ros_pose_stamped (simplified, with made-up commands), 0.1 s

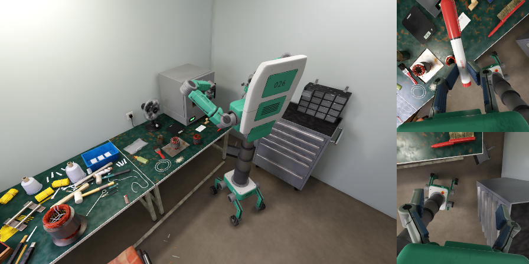R 368 -227 471, 17 0 -99, 0 -100 0, 116. L 472 171 464, 29 -5 -96, -21 -98 -2, 17. Base. Camera -910 993 1351, 70 -36 -61, -46 -89 -1
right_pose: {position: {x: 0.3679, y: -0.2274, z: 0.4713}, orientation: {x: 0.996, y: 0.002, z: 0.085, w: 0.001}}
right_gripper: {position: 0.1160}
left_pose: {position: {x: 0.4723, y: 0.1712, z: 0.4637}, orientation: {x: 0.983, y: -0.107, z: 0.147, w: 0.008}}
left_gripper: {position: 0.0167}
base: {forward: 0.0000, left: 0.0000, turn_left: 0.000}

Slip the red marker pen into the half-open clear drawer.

right_pose: {position: {x: 0.3680, y: -0.2277, z: 0.4713}, orientation: {x: 0.996, y: 0.002, z: 0.085, w: 0.001}}
left_pose: {position: {x: 0.4742, y: 0.1660, z: 0.5172}, orientation: {x: 0.985, y: -0.075, z: 0.155, w: 0.005}}
left_gripper: {position: 0.0001}
